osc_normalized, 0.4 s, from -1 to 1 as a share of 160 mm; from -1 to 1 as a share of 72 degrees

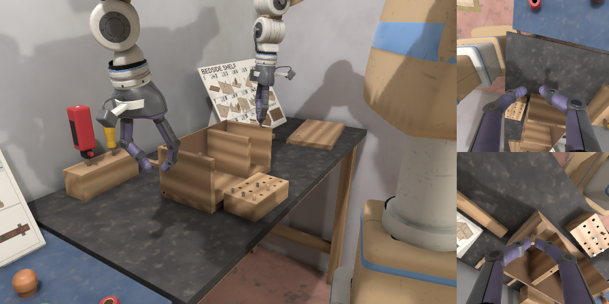R 378 -379 162, 5 5 -100, -45 89 2, 2, tips 0 -10 145, 0 9 146. L 449 86 191, -8 -20 -98, 100 -2 -7, 20, tips 0 19 146, 0 -18 147. Base. Camera 145 582 430, 30 -88 -36, -95 -33 0

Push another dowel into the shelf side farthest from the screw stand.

[-0.002, -0.001, 0.013, 0.000, 0.000, 0.000, 0.93, 0.000, -0.069, 0.025, 0.000, 0.099, 0.038, 0.000, 0.000, 0.000, 0.000, 0.000, 0.000, 0.68, 0.000, 0.000, 0.000, 0.000, 0.000, 0.000, 0.000, 0.000, 0.000]
